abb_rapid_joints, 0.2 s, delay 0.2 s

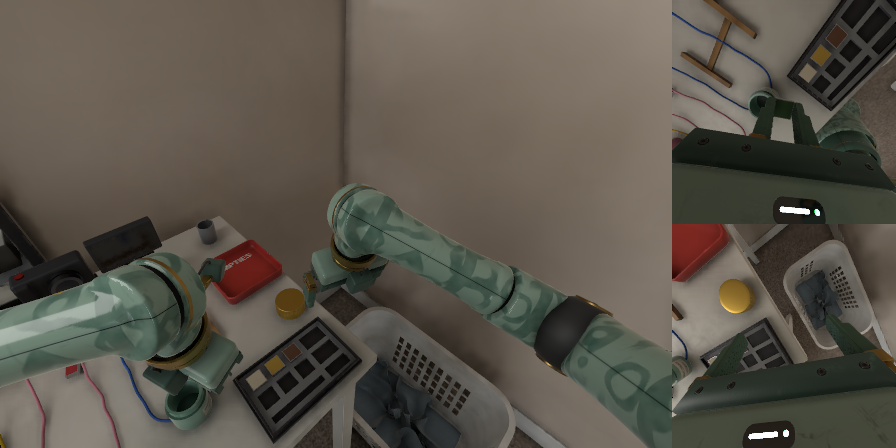R joints 61 25 -51 103 89 -127 -91, 545 -122 94, 27 5 -96, 18 -98 0, 110. L joints 81 31 -80 122 104 -121 -91, 437 95 109, 21 0 -98, -62 -78 -13, 25. Torso joints 254. Base. Camera 185 -21 540, 76 -19 -62, -25 -97 0
T_ROB_R: MoveAbsJ [60.6,24.8,-50.9,103.3,89.1,-127.4,-90.6], vmax, fine, tool0;
T_ROB_R: g_MoveTo 110.0;
T_ROB_L: MoveAbsJ [81.3,31.3,-80.4,122.0,104.2,-120.7,-91.1], vmax, fine, tool0;
T_ROB_L: g_MoveTo 24.6;
Set_torso [254.3];
Set_base [0.0,0.0,0.0];

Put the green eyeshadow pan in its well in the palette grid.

T_ROB_R: MoveAbsJ [60.6,24.8,-50.8,103.4,89.1,-127.3,-90.6], vmax, fine, tool0;
T_ROB_L: MoveAbsJ [72.3,22.6,-82.1,116.1,92.4,-118.2,-113.0], vmax, fine, tool0;
T_ROB_L: g_MoveTo 0.0;
Set_base [0.2,-0.2,0.0];
